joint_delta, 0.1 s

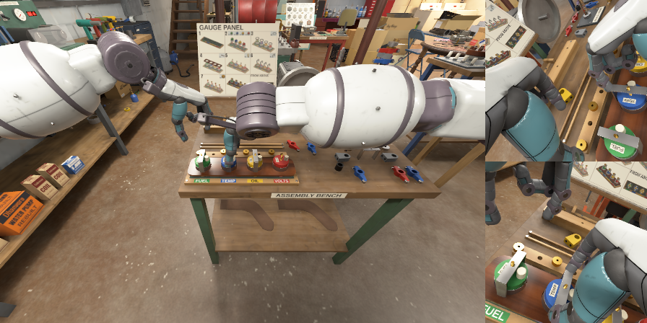R joints 129 36 -94 123 51 -75 97, 689 43 84, 3 22 -97, 100 1 3, 35, tips 22 19 153, 21 95 155, 9 55 79. L joints 117 54 -71 111 82 -66 11, 747 150 135, 1 0 -100, -71 71 -1, 43, tips 21 -14 153, 21 -101 155, 9 -54 93. Torso joints 276. Base. Head 0 43. Camera 262 0 450, 73 0 -68, 0 -100 0

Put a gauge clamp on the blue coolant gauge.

R499500499500498500501501t500499500i500501500m500500500 L500500500500500500500499t500500500i500500500m500500500 B500500500
